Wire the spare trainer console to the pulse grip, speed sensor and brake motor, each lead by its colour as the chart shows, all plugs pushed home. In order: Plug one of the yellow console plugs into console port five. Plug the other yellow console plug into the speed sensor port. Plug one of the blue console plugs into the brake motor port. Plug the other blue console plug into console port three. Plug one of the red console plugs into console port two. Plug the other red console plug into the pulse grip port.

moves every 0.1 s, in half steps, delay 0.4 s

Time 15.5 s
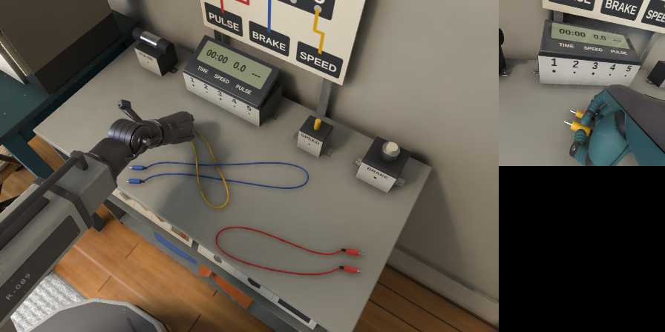C559 R447699399482589541590498544000t518536605i520556603m507532571r492529565l483531557e423654342

R545490486496536506500
R545494488494536505500
R547498488496538504500
R547502490496538502500
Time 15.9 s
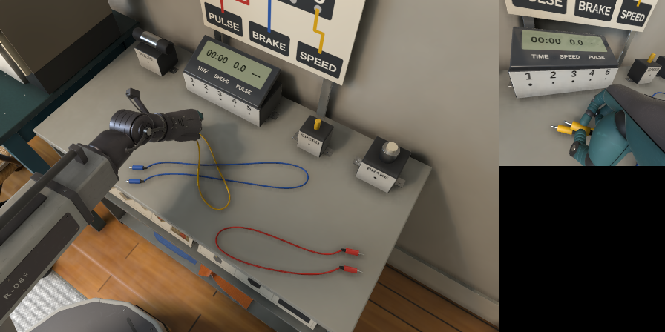C559 R456693397486589543597503525000t518536605i520556603m507532571r492529565l483531557e426649343

R545504492496538502500
R545506492496538500500
R545508494496538498500
R543510495496538496500
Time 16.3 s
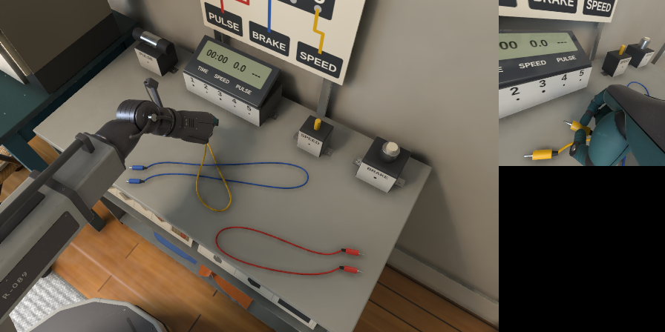C559 R466692394495590543600507497000t518536605i520556603m507532571r492529565l483531557e430646348

R540512499497536494500
R540514503499534492500
R536516507499528494500
R529516508498520496500
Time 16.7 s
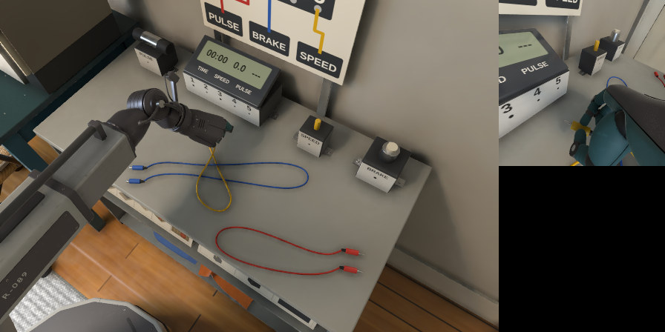C559 R476693392508591541595506468000t518536605i520556603m507532571r492529565l483531557e434647356

R521514510498512496500
R513512509498506498500
R507508507
hold
